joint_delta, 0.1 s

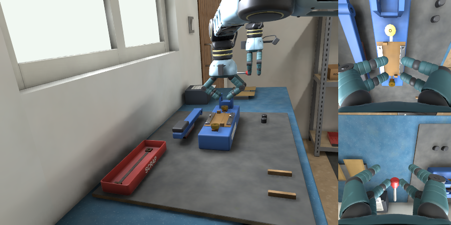R joints 124 36 -127 102 -66 70 128, 483 -162 164, 0 0 -100, -24 97 0, 57, tips 19 -37 131, 19 37 131, -19 16 131, -19 -16 131. L joints 101 38 -106 98 -83 79 -109, 491 148 119, 0 0 -100, -97 -23 0, 21, tips 19 19 109, 19 -19 110, -19 -19 110, -19 19 109. Torso joints 684. Base. Camera 195 865 336, 56 -77 -30, -82 -56 -10

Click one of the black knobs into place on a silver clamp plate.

R500500500500500500500501t500500500i500500500m500483493r500517493 L500500500500500500500543t500527520i500472520m500472520r500528520 B500500500
